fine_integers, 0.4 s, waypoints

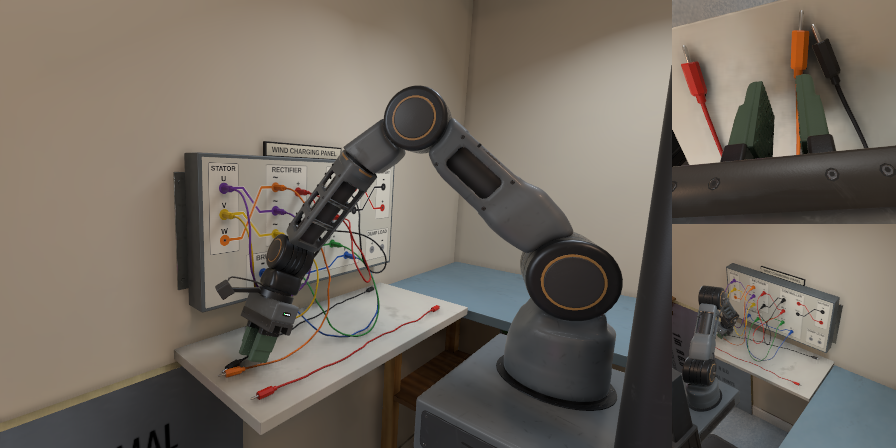R 488 250 40, 2 42 -91, 100 -3 1, 21. Base. Camera -62 615 378, 69 -71 -15, -72 -70 3
48815,24985,3978,-20172,-19540,-4513,2123,0,0,0

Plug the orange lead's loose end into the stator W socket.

49045,24948,3773,-20456,-19337,-4578,1823,-2,0,-3
